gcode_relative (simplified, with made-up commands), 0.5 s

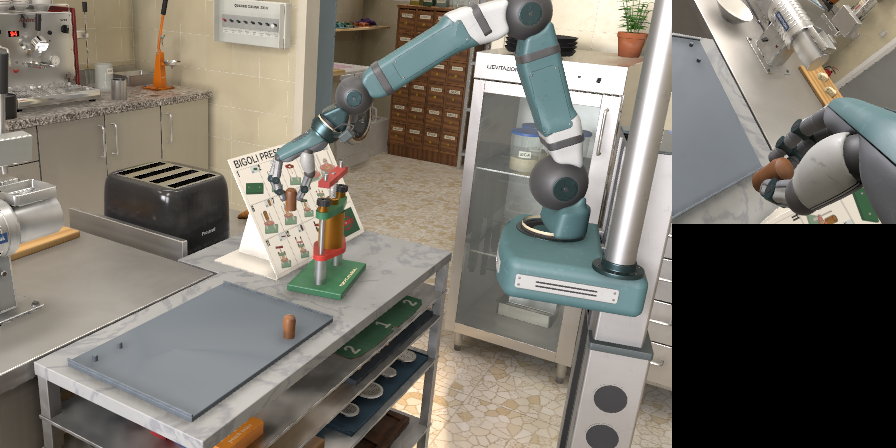R 578 147 251, 0 0 -100, 97 24 0, 16, tips 15 33 124, 23 64 125, 6 64 125. Base. Camera 110 1444 670, 26 -91 -33, -95 -29 6

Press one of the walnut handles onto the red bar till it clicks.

G91 G1 X-29.2 Y-76.4 Z71.5 A0.0 B-0.1 C-7.8 S1.2
